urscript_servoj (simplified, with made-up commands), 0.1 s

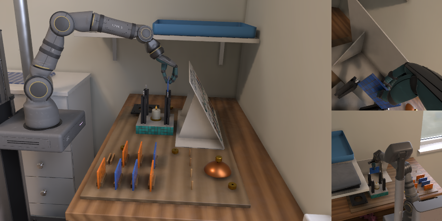R joints -24 17 -8 86 -13 42 24, 565 138 1030, 0 -3 -100, 100 0 0, 2, tips 13 31 104, 21 44 105, 6 45 106. Torso joints 495. Base. Camera 630 -1106 1344, -6 94 -34, 100 7 3
servoj([-0.4227, 0.2996, -0.1379, 1.5043, -0.2334, 0.7386, 0.4149])
rq_move(250)
set_thumb([0.013, 0.031, 0.104])
set_index([0.021, 0.044, 0.105])
set_middle([0.006, 0.045, 0.106])
set_torso([0.495])
set_base([0.000, 0.000, 0.0000])

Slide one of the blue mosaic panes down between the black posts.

servoj([-0.4281, 0.3072, -0.1424, 1.5273, -0.2459, 0.7108, 0.4309])
rq_move(255)
set_thumb([0.015, 0.036, 0.103])
set_index([0.020, 0.042, 0.104])
set_middle([0.006, 0.042, 0.104])
